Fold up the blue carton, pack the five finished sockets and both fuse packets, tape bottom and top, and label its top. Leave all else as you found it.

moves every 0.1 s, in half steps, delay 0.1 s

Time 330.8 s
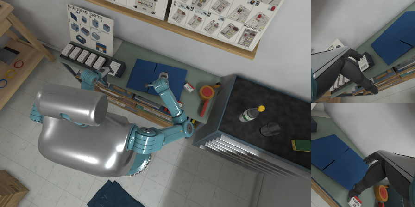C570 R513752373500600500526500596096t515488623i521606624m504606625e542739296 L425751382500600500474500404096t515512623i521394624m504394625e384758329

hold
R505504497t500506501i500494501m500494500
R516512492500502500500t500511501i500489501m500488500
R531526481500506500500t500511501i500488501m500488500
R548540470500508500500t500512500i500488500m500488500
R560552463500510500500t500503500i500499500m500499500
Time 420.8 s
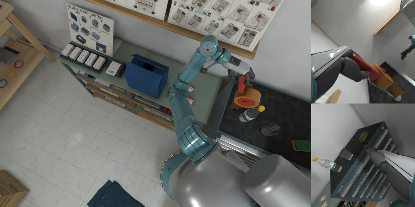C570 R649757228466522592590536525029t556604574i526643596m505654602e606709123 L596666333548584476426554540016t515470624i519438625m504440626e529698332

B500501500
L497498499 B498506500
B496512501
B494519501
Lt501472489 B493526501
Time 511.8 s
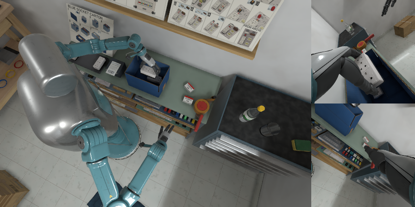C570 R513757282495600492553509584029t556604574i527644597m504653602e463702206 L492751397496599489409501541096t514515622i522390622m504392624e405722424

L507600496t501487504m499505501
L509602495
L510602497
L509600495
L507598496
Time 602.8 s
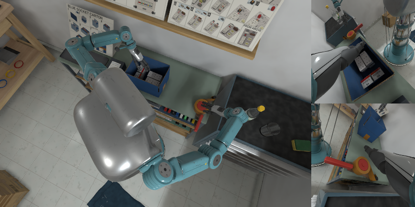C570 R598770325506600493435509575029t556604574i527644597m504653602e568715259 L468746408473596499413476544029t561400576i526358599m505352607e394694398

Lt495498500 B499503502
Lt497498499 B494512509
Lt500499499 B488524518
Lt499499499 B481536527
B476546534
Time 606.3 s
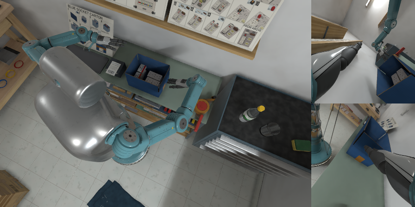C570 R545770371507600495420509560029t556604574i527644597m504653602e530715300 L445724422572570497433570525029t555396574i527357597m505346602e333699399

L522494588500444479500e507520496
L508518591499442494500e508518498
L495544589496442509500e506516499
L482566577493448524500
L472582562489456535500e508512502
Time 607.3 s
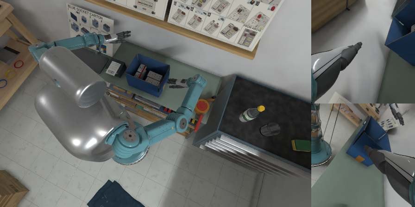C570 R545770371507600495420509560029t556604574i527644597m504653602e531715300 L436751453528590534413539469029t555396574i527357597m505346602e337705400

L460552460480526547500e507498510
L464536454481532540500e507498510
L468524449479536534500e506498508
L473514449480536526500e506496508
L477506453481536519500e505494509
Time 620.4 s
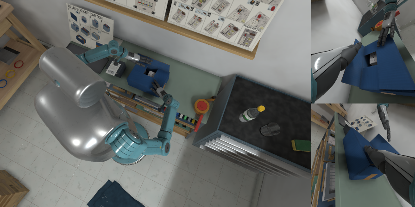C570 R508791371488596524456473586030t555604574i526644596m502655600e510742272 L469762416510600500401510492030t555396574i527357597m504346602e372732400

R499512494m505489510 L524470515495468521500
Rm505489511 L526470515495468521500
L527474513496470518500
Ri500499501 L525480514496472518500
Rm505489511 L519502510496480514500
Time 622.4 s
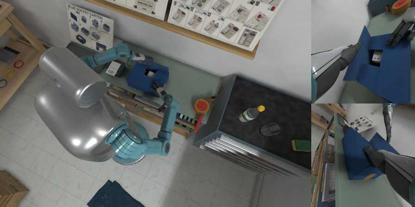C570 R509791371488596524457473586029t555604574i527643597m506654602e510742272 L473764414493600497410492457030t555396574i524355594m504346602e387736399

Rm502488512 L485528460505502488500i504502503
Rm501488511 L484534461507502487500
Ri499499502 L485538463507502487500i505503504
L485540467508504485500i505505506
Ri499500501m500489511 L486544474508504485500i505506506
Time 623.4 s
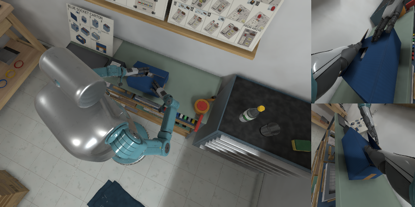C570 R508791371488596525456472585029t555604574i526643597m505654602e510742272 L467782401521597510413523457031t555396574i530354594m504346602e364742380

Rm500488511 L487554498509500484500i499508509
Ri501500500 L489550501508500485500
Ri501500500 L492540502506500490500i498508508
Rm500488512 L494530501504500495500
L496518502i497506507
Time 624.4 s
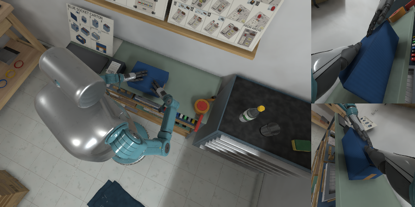C570 R508791371488596525456472585029t555604574i527643597m505653602e510742272 L465793401535592517417539461029t555396574i528359599m504346602e359743369

R502492495 L499484503i496503503
R500472496m500489511 L499464503i496503503
R500450496 L497444504i497503503
R500430496m500492507 L499424503i498502502
R503422496 L500410500498500501500i500502502
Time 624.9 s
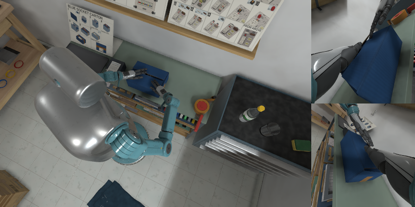C570 R508783370488597522455475586025t555604574i527643597m505645611e512741271 L465784401534593517416538460028t555396574i524360601m504346602e357742371

R502430499m499498502 L500418500i501499499
R502446499m499503498 L501436502i503496496
R499468498m500508493 L501462502
R500486500m500508492 Li502498497
hold
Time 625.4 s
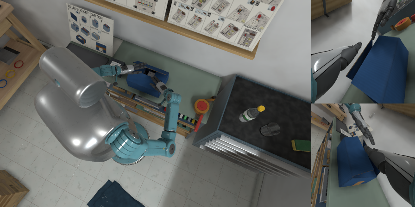C570 R508769370489597521455476586026t555604574i527643597m504647610e516738270 L465768401534593516416537460029t555396574i526357598m504346602e356739377

Rm500505494
Li500499499
hold
hold
R500498496500504504500 L496500500499494498500
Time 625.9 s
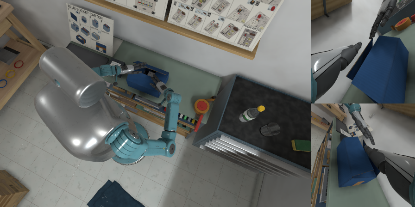C570 R509769370489597521455476586029t555604574i527643597m504653602e516738271 L465768401534593516416537460030t555396574i527356596m504346602e356739377

R499498489501510511500 L488500504496486497500
R498496476501520522500 L479500507493472495500
R498494462500530534500 L473498512491458491500
R498490454499538541500 L471498518490448490500e516526403
R498490449499540546500 L472498524488442490500
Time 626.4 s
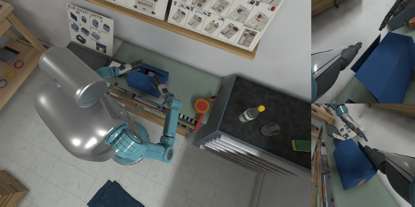C570 R508768364475594525476469592029t555604574i527643597m504653602e514740264 L460768403534592518430538440030t555396574i527356596m504346602e356742366

R497490447500542547500 L473498526487440489500e545522406
R497492447500542547500e443508428 L472498524485438490500e543514432
R494492446499542548500 L469498519485438490500e533508464
R492492447499542548500 L467498515487438489500e526508486
R493492449500542547500 L465498514487438489500e523508501
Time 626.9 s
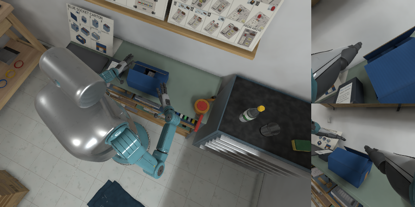C570 R506764351450577540526469592029t555604574i527643597m504653602e501742245 L453767409532592524475533409030t555396574i527356596m504346602e364747347

R494492446500542547500 L464496513487438489500e523508513
R494492446500542547500 L459496513487440489500e520506521
R492494447500542547500 L455498513485440490500e520508530
R491492448500542547500 L448498512485440490500e517506536
R490492447501542549500 L444496514486438491500e518506534
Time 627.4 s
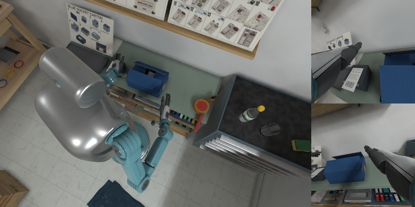C570 R504761338441552562567489573029t555604574i527643597m504653602e482739229 L442767412527592529530521407030t555396574i527356596m504346602e369748350

R490492447500542547500 L435496510486438491500e520504508
R490492447500540547500 L425498504485438490500e518504479
R489492449499540546500 L416498495485442490500
R489492454500538543500 L410498489486446491500e507498449
R489494463500530534500 L420498486490456494500
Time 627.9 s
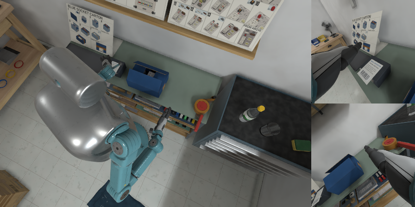C570 R501758325451529583587523543029t555604574i527643597m504653602e459732220 L423766413520593530575505434030t555396574i527356596m504346602e373749349

R493496474500520525500e461476491 L442500488494470497500
R498498488500510513500e488486490 L469500494496484497500
Re499494494 L489500497
hold
R500500500500500500500
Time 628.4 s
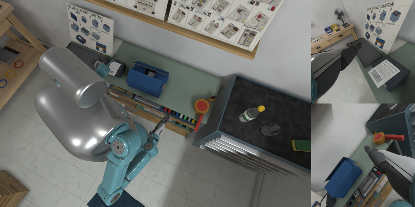C570 R501757321459522588587536532029t555604574i527643597m504653602e449726218 L412766411518594530586499450030t555396574i527356596m504346602e372748342

hold
Lt501500500i500501501
Lt514512507i499507508m500504504
Lt523538524i497519518m500516514
Lt510568540i495528522m500531519
Lt472588544i496527518m500533517
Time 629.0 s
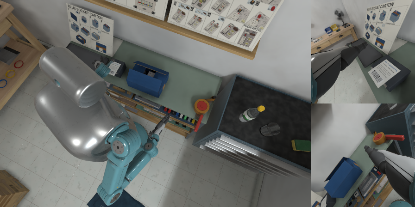C570 R501757321459522588587536532029t555604574i527643597m504653602e449726218 L412766411518594530586500450040t574417588i525368609m504357611e372748342

Lt442581527m500531509
Lt452548511i499511505m500517504
Lt474526498m500509501
Lt491511497
Lt492506498 B500499500
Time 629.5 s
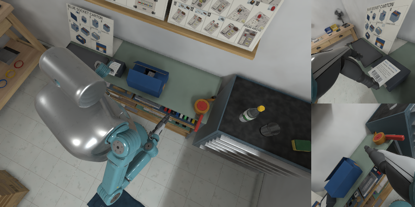C570 R501757321459522588587536532029t555604574i527643597m504653602e449726218 L412766411518594530586500450096t522509624i521393624m504393625e372748342

Lt494502499 B501496500
B503490499
B506484499
B508478499
R502502499 B509473498
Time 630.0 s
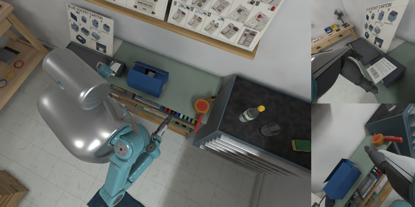C570 R505757318459522589588536532029t555604574i527643597m504653602e453726217 L417766409518594530586500449096t515512623i521394624m504393625e376748340

B510467498
B512462497
B514457497
B515453497
B517448497
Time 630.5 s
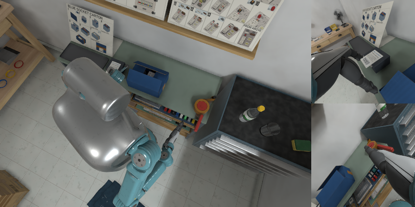C570 R524757308460522589588536531029t555604574i527643597m504653602e470726207 L437766399518594529586500449096t515512623i521394624m504393625e394748332

B518444496
B519441496
B520439496
B521436496
B521433496
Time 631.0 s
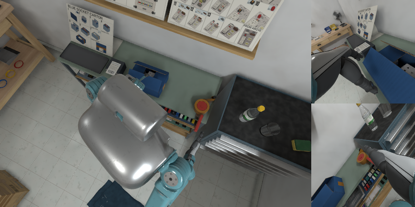C570 R554757291461522590588536530029t555604574i527643597m504653602e497726192 L468766384518594529585500447096t515512623i521394624m504393625e423748318

B522432495
B522431495
B522431496
B522431496
B523431495
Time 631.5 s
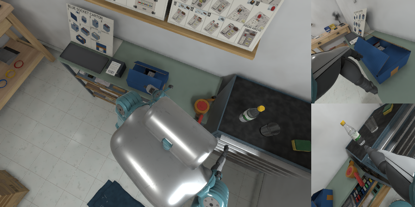C570 R589757271463522590589536528029t555604574i527643597m504653602e530726173 L505766365519594529584500446096t515512623i521394624m504393625e458748300

B522432495
B521434496
B520436496
B520439496
B519442496
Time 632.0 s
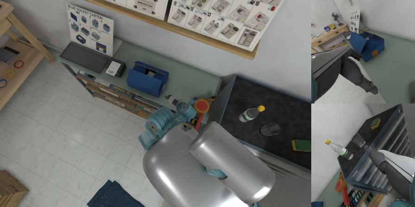C570 R622757250464522591589536527029t555604574i527643597m504653602e562726153 L540766346519594529583500445096t515512623i521394624m504393625e493748281

B518446496
B516449497
B515453497
B514458497
B512464497
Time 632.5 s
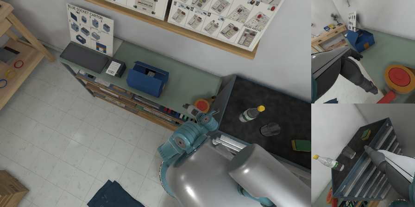C570 R648757234465522591590536525029t555604574i527643597m504653602e588726138 L567766331520594528582500443096t515512623i521394624m504393625e520748266

B510469498
B508474499
B507480499
B505486499
B503491499
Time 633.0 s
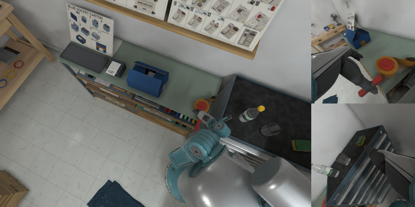C570 R662757226466521591590536525029t555604574i527643597m504653602e602726129 L581766323520594528582500443096t515512623i521394624m504393625e535748258

hold
hold
hold
hold
hold
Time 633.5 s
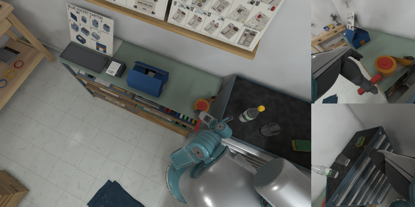C570 R662757225466522592590536525029t555604574i527643597m504653602e603726128 L582766323520594528582500443096t515512623i521394624m504393625e537748257

hold
hold
hold
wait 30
L499506498500498500500t500490501i500504501m500506500
L499514498500496500500t500485501i500510501m500511500
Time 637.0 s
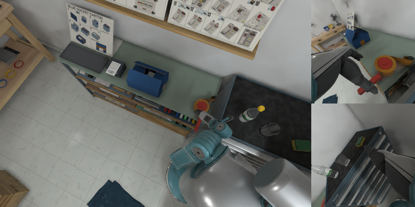C570 R663757225466522592590536525029t555604574i527643597m504653602e603726128 L582766323520594528582500443096t515512623i521394624m504393625e537748257

L498522496500494500500t500484501i500512501m500513501
L495528496500492500500t500486500i500512500m500513500
L494532494500492500500t500493500i500512500m500512500
L497532495500490500500t500498500i500505500m500506500
L497532495500490500500t500489500i500504500
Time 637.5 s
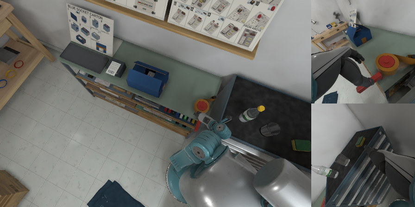C570 R663757225466522592590536525029t555604574i527643597m504653602e603726128 L581772322518594529585500447065t515492624i521411625m505412625e537748254

L497532495500492500500t500497500m500502500
L494532494500492500500t500496500i500503500
L495530496500490500500t501489499i500510500m500507500e502500495
L498524496500492500500t499500500i500501500m499500500e502500499
L498518496500496500500t500504500i500500499m499501500
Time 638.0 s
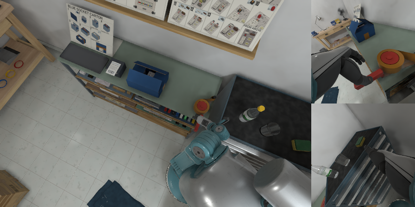C570 R663757225466522592590536525029t555604574i527643597m504653602e603726128 L580780321516594531589500455052t515485624i521418626m505417625e538747251

L499510498500498500500i500497500
Lt500504500m500501500
hold
hold
L500520500t500494500i500505500m500505500
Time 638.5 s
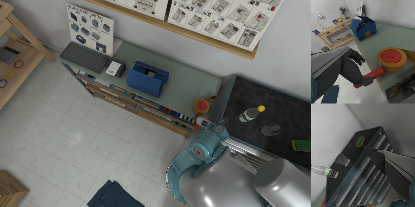C570 R663757225466522592590536525029t555604574i527643597m504653602e603726128 L580782320515594531590500457056t515488624i521417626m504418625e538747251

L500544500
L499564498i500505500m500505500e492500506
L500572500t500496500i500505500m500505500e482502526
L500560500t500497500i500505500m500505500e479502536
L500542500t500497500i500506500m500505500e482500534
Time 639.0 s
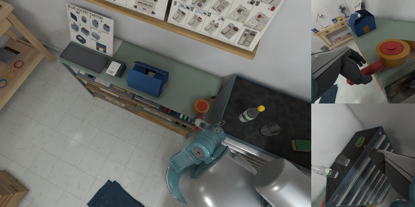C570 R663757225466522592590536525029t555604574i527643597m504653602e603726128 L580796320515594531590500457042t515482624i521424626m504425625e536747252

L500522500t500496500i500506500m500505500e489500522
Li500506500m500505500
Lt500496500i500506500m500505500
Lt500496500i500506500m500505500
Lt500496500i500506500m500505500
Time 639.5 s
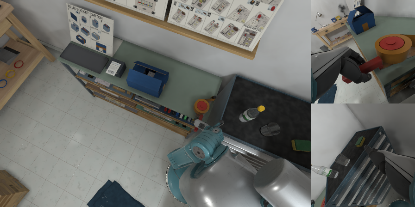C570 R663757225466522592590536525029t555604574i527643597m504653602e603726128 L580800320515594531590500457029t515477624i521434626m504433625e534747257

Lt500496500i500506500m500505500
Lt500496500i500501500m500505500
Lt500495500m500505500
Lt499500500i500502499m500501500
Lt500491497i500509497m500503498
Lt501481494i499515495m501506497
